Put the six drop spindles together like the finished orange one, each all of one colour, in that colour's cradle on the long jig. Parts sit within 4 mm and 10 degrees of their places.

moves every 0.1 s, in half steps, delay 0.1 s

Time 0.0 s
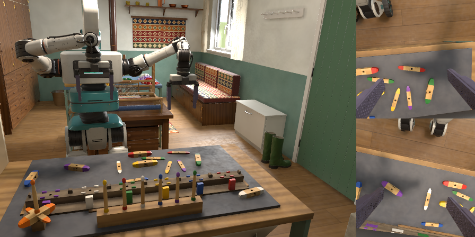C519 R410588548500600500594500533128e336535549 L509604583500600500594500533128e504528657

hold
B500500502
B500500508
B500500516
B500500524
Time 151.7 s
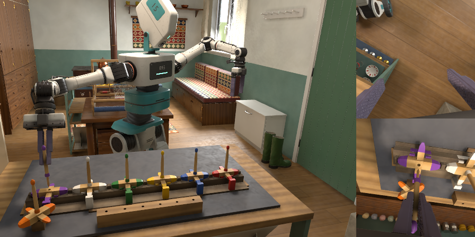C519 R391622454513586452596500527010e361576557 L599604679500600500557500582128e551528737

hold
hold
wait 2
R502510501
R500520503
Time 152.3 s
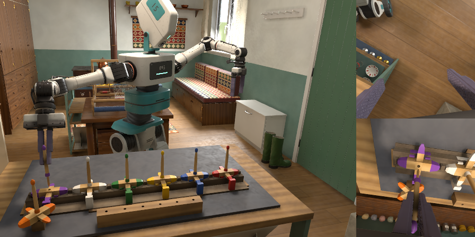C519 R392622455514587452596500527010e361576558 L599604679500600500557500582128e551528737

R499528502
R498532499
R498540499
R500544500
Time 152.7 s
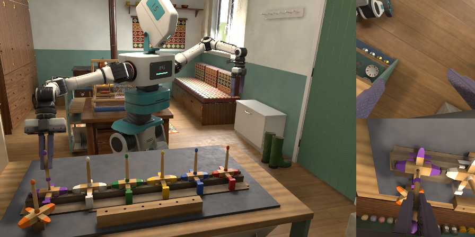C519 R392629455514587452596500527010e360577559 L599604679500600500557500582128e551528737

R500536500e501512506
R500526500
R500514500
hold
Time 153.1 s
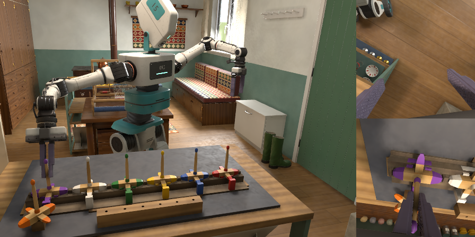C519 R392636455514587452596500527010e360579559 L599604679500600500557500582128e551528737

hold
R500500500500500500516
hold
hold
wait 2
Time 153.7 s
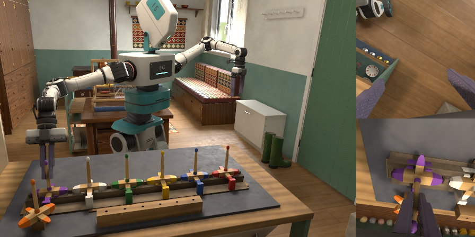C519 R392637455514587452596500527016e360579559 L599604679500600500557500582128e551528737

hold
R500500503
R497494513
R491486526
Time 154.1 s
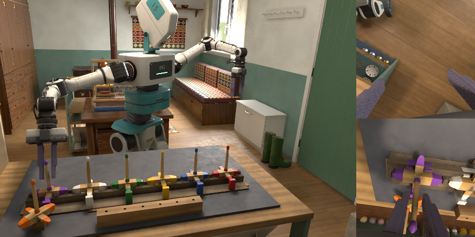C519 R392637455514587452596500527026e360579559 L599604679500600500557500582128e551528737

R485472550
R480462574504500501500
R474466593517500504500e476496548
R471474603532498509500e484486528
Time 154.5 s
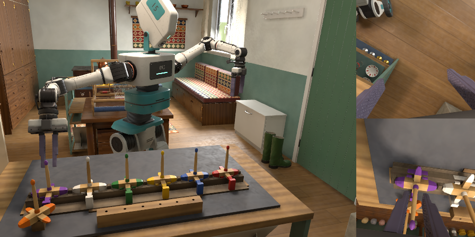C519 R387629471512589456596500527026e354579571 L599604679500600500557500582128e551528737

R472480602538498511500
R474486593536500510500
R480492567528500507500
R488494542519500505500
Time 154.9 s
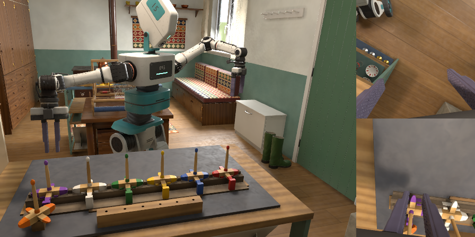C519 R381626490506597478596500527026e352574574 L599604679500600500557500582128e551528737

R496498520
R501500506504500501500
hold
hold
